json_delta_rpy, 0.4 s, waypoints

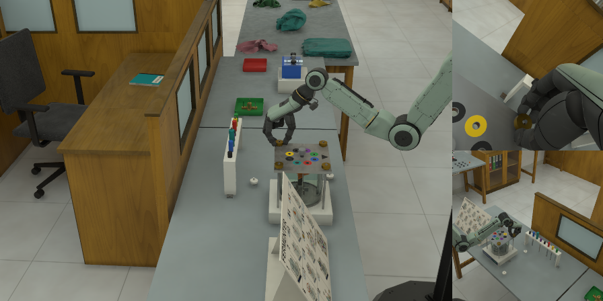R 515 -403 233, 0 0 -100, 88 -48 0, 20, tips 19 35 148, 31 75 150, 7 73 149, -13 49 71. Base. Camera 1325 1107 1151, -32 -81 -49, -92 39 -3

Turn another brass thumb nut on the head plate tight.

{"arm": {"position": {"x": 0.0, "y": -0.1, "z": -0.1}, "rotation": {"roll": 0.3, "pitch": 0.0, "yaw": -30.0}, "grip": 0.04, "thumb": {"thumb_x": 2.9, "thumb_y": 24.3, "thumb_z": -7.6}, "index": {"index_x": -2.3, "index_y": -11.8, "index_z": -3.6}, "middle": {"middle_x": -0.2, "middle_y": -9.7, "middle_z": -4.5}, "ring": {"ring_x": 0.0, "ring_y": 1.0, "ring_z": -3.0}}}
